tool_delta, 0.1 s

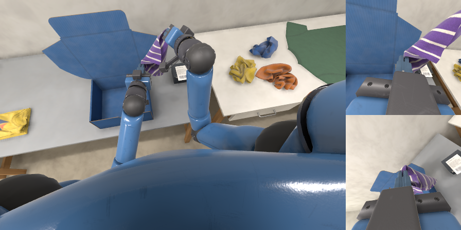R -14 344 469, -38 33 87, 70 71 4, 2. L -138 486 443, -2 22 97, 100 0 2, 2. Base. Camera 1594, 0 92 40, 100 0 0

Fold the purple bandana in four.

R502506499500499485501 L517488495499499500501 B500500500
